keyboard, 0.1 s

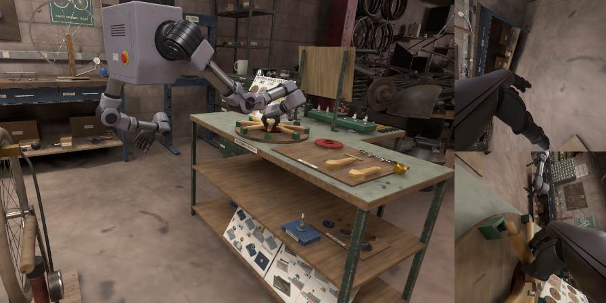R 244 360 1468, 9 79 60, -98 -6 21, 20, tips 15 30 124, 22 64 125, 5 65 125, -12 42 56, -28 39 52. L -464 565 1579, -40 85 -34, 47 -12 -87, 96, tips 15 12 123, 26 -105 124, 5 -106 125, -16 -106 122, -40 -102 103. Base. Camera 1232, 1 33 94, 100 -4 0

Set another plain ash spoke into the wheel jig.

R> f3 w1 x15
